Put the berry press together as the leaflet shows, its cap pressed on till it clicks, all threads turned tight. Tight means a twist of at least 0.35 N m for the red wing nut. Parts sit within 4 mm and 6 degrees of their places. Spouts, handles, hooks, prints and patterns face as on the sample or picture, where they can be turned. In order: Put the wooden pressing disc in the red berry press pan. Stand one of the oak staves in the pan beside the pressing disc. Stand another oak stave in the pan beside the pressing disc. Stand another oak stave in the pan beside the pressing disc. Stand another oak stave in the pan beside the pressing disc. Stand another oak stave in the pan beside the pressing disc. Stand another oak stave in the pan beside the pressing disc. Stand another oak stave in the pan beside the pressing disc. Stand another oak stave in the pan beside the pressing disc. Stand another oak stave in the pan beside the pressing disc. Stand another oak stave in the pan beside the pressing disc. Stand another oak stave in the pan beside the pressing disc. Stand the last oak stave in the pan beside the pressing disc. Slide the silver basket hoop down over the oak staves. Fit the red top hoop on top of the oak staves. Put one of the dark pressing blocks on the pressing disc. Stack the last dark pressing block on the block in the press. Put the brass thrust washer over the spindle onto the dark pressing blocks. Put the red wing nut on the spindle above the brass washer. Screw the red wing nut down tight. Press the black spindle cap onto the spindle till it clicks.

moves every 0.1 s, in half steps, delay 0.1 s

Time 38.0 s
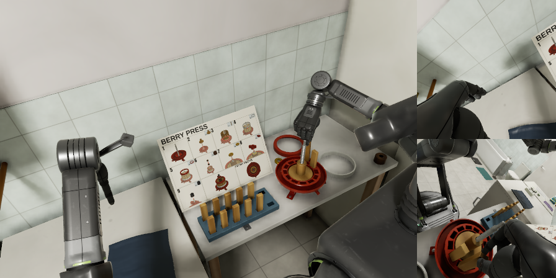C538 R579679462500600500441500419001t516535624i516557626m506545562r490543556l478542551e641645429 L417635383500600500554500416096t515512623i521394624m504394625r487393622l472396602e443628298

R503510497
hold
hold
hold
R501500498497500501500
R501500498496500505500
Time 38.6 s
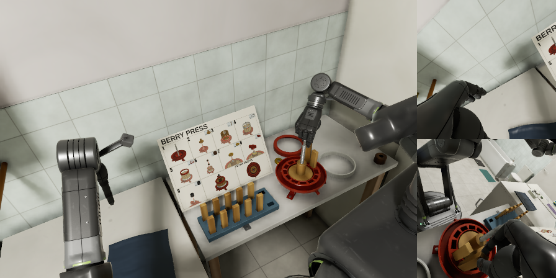C538 R579680461500600500443500418001t516535624i516557626m506545562r490543556l478542551e641646429 L417635383500600500554500416096t515512623i521394624m504394625r487393622l472396602e443628298

R501500498494500511500
R503502499496500511500
R503500499496500509500
R503502499498500506500t500514495i503484494
hold
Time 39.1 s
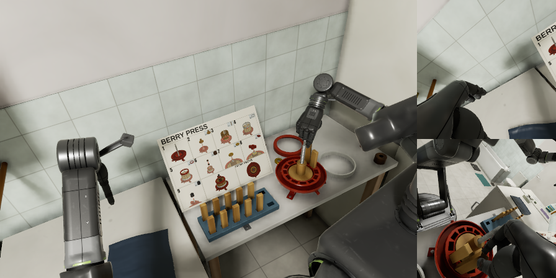C538 R579680461492600496443492418000t516536624i516557626m506545562r490543556l478542551e641647429 L417635383500600500554500416096t515512623i521394624m504394625r487393622l472396602e443628298

R500506500
R500510500
R501514498
R503498499
hold
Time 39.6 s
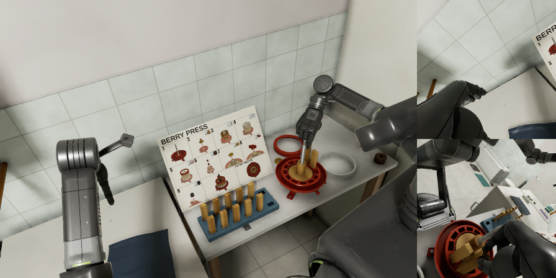C538 R578681461492600496443492418000t514536624i517557626m506545562r490543556l478542551e641647428 L417635383500600500554500416096t515512623i521394624m504394625r487393622l472396602e443628298

hold
hold
hold
Rt503513496
hold
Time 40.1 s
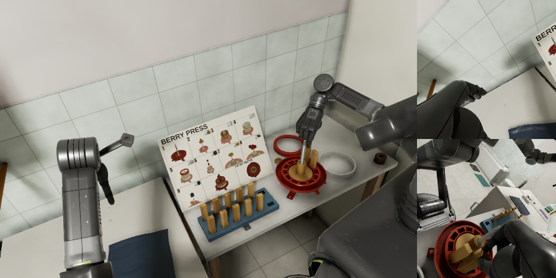C538 R579680461492600496443492418000t514536624i517557626m506545562r490543556l478542551e641647429 L417635383500600500554500416096t515512623i521394624m504394625r487393622l472396602e443628297

hold
hold
hold
R501498498499500502500
R503498499499502502500
R502498501497506503500
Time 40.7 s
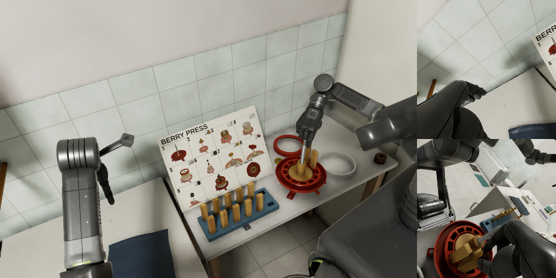C538 R578680461491600496443492418000t514536624i517557626m506545562r490543556l478542551e642647428 L417635383500600500554500416096t515512623i521394624m504394625r487393622l472396602e443628297

R504498501494508504500t504514496
R504498501493510506500
R503500499496508505500
R503500499
hold
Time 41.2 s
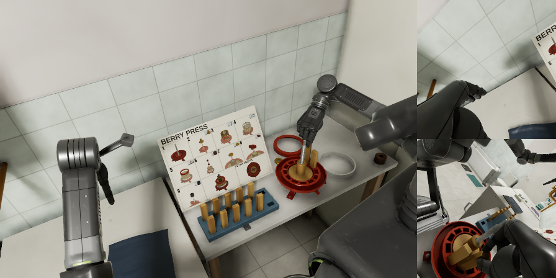C538 R579680461488599493438486423001t516535625i517557626m506545562r490543556l478542551e643648428 L417635383500600500554500416096t515512623i521394624m504394625r487393622l472396602e443628297

R501502498
R501506498
R501510498
R501510498
R501498498
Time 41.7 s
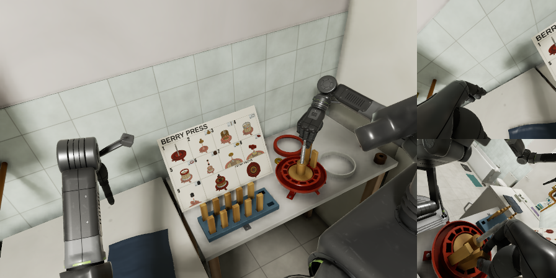C538 R579681461487599493438486422001t516535625i517556626m506545562r490543556l478542551e643648427 L417635383500600500554500416096t515512623i521394624m504394625r487393622l472396602e443628298

hold
hold
hold
hold
hold
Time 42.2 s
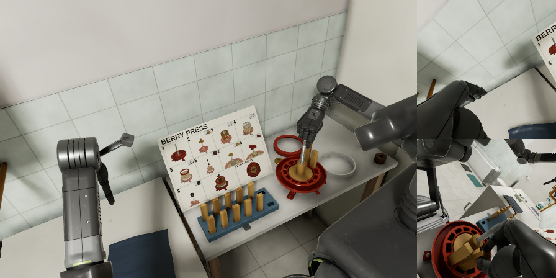C538 R579681461488599493438486422001t516535625i517556626m506545562r490543556l478542551e643648428 L417635383500600500554500416096t515512623i521394624m504394625r487393622l472396602e443628298

R501494498
R501490498
Rt501515495
hold
R503498499
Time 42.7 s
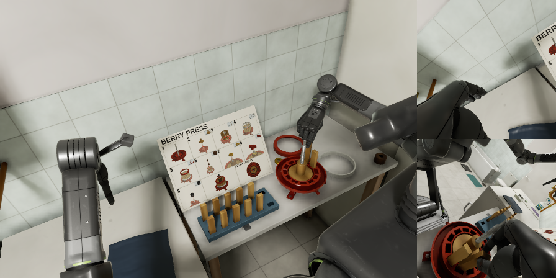C538 R579680461488599493438486422001t516535625i517556626m506545562r490543556l478542551e643648428 L417635383500600500554500416096t515512623i521394624m504394625r487393622l472396602e443628297

hold
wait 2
R501498498501498498500
R501498498503496497500
R501498498506492496500
R501498498506492496500
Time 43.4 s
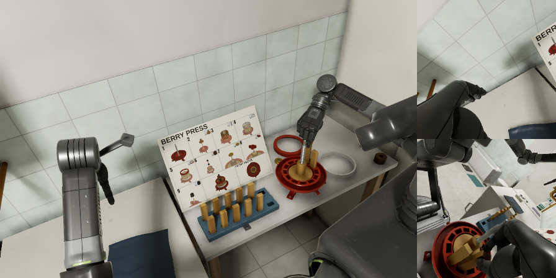C538 R579680461489599494440488421001t516535625i517556626m506545562r490543556l478542551e642648428 L417635383500600500554500416096t515512623i521394624m504394625r487393622l472396602e443628298

R501496498505492498500
R501498498
hold
R503502499
R503506499
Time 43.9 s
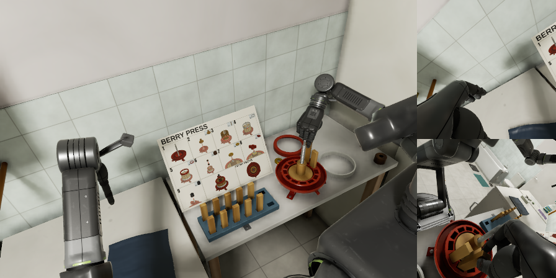C538 R579680462491599496443491418001t516535625i517556626m506545562r490543556l478542551e642647428 L417635383500600500554500416096t515512623i521394624m504394625r487393622l472396602e443628297

R501510498
R501512498
R501510498
R501510498
R501510498
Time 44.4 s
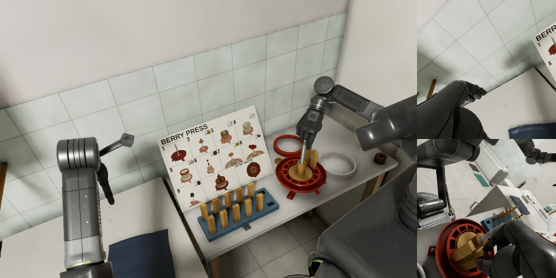C538 R579683462491599496443491418001t516535625i517556626m506545562r490543556l478542551e642649428 L417635383500600500554500416096t515512623i521394624m504394625r487393622l472396602e443628297

R501512498
R503510499
R501508498
hold
R501500498
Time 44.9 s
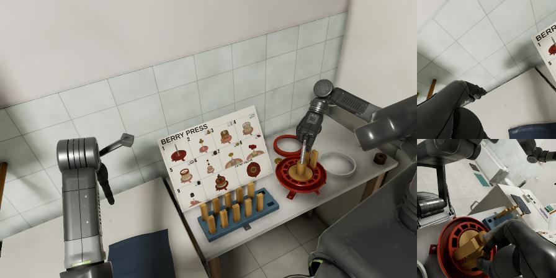C538 R579686461491599496443491418001t516535625i517556626m506545562r490543556l478542551e642650428 L417635383500600500554500416096t515512623i521394624m504394625r487393622l472396602e443628297

hold
hold
Rt501509497i501491497
Rt500502500i500498500
R501500498t500499500i500501500
R501498498t500499500i500501500
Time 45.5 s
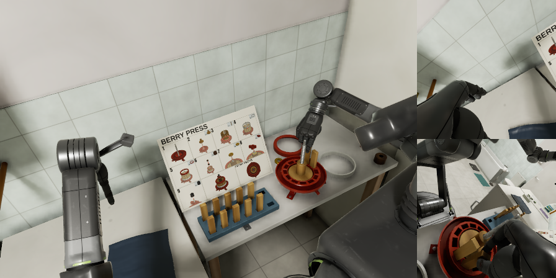C538 R579686462491599496443491418003t516534625i516558626m506545562r490543556l478542551e642650427 L417635383500600500554500416096t515512623i521394624m504394625r487393622l472396602e443628297

R501486498t500498499i500502499
R501470498t500498500i500502500
R498442499500502500500t500493500i499508500m500499503r500498502l501499502
R492424499501506498500t500495500i499506500m500499504r500499504l500499502
R468434501501518498500t500497500m500499508r500498507l501498505
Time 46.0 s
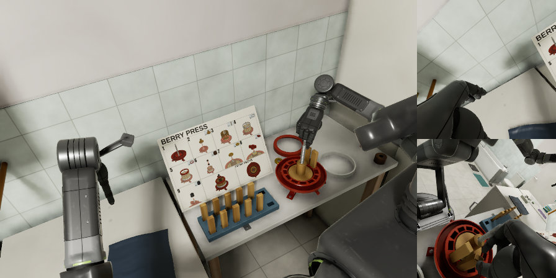C538 R578676462491600496442492419011t516528625i516564626m506544565r490542558l478541552e641646429 L417635383500600500554500416096t515512623i521394624m504394625r487393622l472396602e443628297

R439462503498530499500l500499503
R424484504498538499500m500500503r500500504l501499505
R423494505499540497500t499501500m500500502r500500502l501499504
R423496505501542498500m500500502r500500502e477502504
R424498504500542500500e477502504
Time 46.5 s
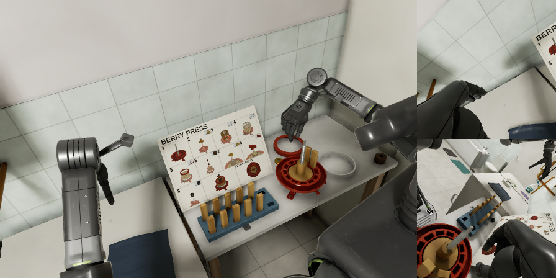C538 R561672463493600498420493441011t515528625i516565626m506543571r490541564l479539559e634646431 L417635383500600500554500416096t515512623i521394624m504394625r487393622l472396602e443628298

R425498502500540500500m500500502r500500502l500500501
R427500500498540499500m500500502r500499501
R430498497498540499500m500500502
R439498492500540500500
R447498487501540498500
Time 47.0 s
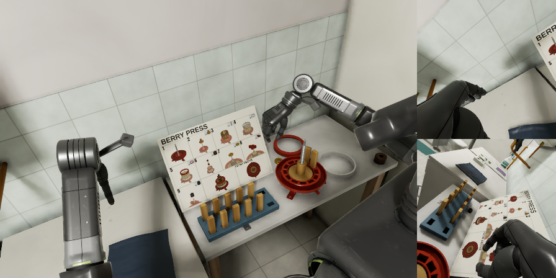C538 R542672463493600499404493472011t515528625i516565626m506543574r490540566l479539560e628648431 L417635383500600500554500416096t515512623i521394624m504394625r487393622l472396602e443628297

R452498480500542500500
R460498474498542499500
R468498467498540499500
R476498461499540497500
R483498453499540497500
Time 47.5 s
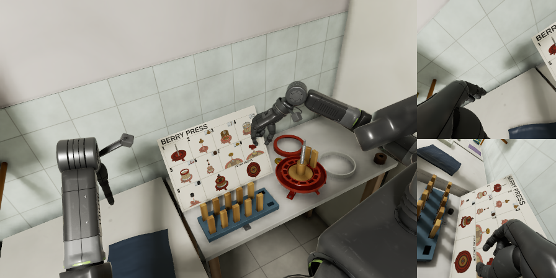C538 R532672456495600500400495508011t515528625i516565626m506543574r490540566l479539560e627650430 L417635383500600500554500416096t515512623i521394624m504394625r487393622l472396602e443628297

R494498447498540499500
R503498439498542499500
R511500431498542499500
R515500426498540499500
R515502426499540497500
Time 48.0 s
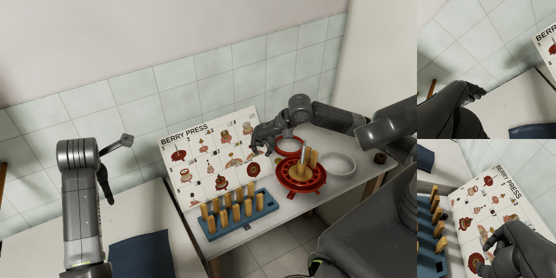C538 R533672441496600501409496542011t515528625i516565626m506543574r490540566l479539560e630653429 L417635383500600500554500416096t515512623i521394624m504394625r487393622l472396602e443628297

R513506430499540497500
R507512434497540497500e473514498
R502518437496540499500
R494526442499542497500
R487536448499542497500
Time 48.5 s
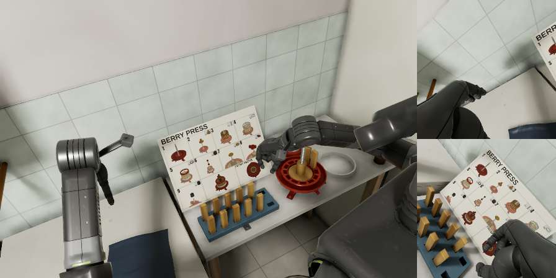C538 R534676425498600501429498571011t515528625i516565626m506543574r490540566l479539560e623658428 L417635383500600500554500416096t515512623i521394624m504394625r487393622l472396602e443628298

R478546456499540497500
R471552463498538499500
R471560470498536499500
R477560476499530497500t500504500i500496500
R489550485499516497500t500506500i500493500
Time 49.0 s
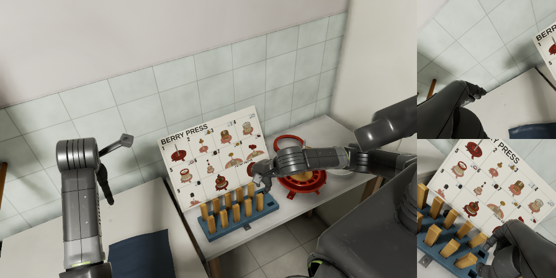C538 R527690416500600500455500590010t515529625i516565626m506543574r490540566l479539560e608667421 L417635383500600500554500416096t515512623i521394624m504394625r487393622l472396602e443628298

R496534494500506500500t500506500
R502518501t500505500i500493500
Rt500505500i501493500
Rt501503499i501496499
Rt501508497i502491496m500500498r500500499l500500499
